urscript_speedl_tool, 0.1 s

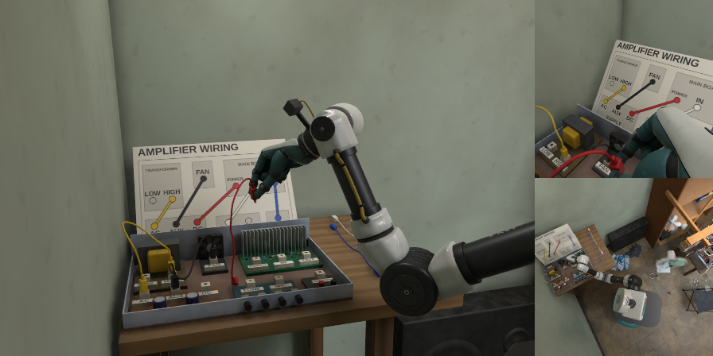R -28 229 893, -53 83 -18, -49 -13 86, 1, tips 16 35 124, 16 58 126, 6 45 63, -10 43 56, -22 42 51. Base. Camera 440, -1 22 98, 100 2 0

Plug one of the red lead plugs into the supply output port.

speedl(in_tool([0.039, -0.050, 0.148, 0.24, 0.24, 0.44]), a=5)
rq_move(255)
set_thumb([0.005, 0.020, -0.010])
set_index([0.005, -0.016, -0.010])
set_middle([0.000, 0.000, 0.000])
set_ring([0.000, 0.000, 0.000])
set_little([0.000, 0.000, 0.000])
set_base([0.000, 0.000, 0.00])
